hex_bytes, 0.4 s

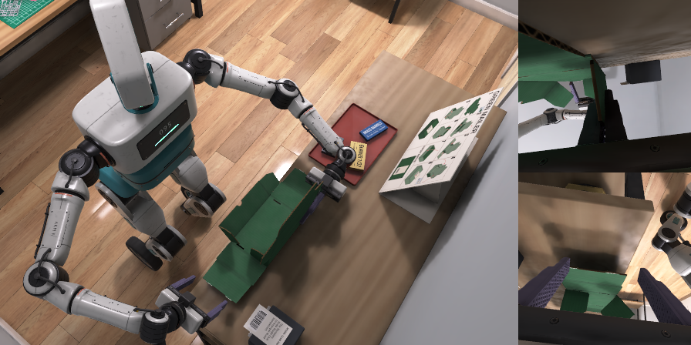R -125 1293 309, 38 78 50, -80 0 60, 110. L 160 1291 542, -59 17 -79, 80 1 -60, 3. Base. Camera 1348, 2 88 48, 100 -2 0

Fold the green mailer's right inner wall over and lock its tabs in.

6F78168C98007967FD2387EF8027F780B7C980BFF5800800800
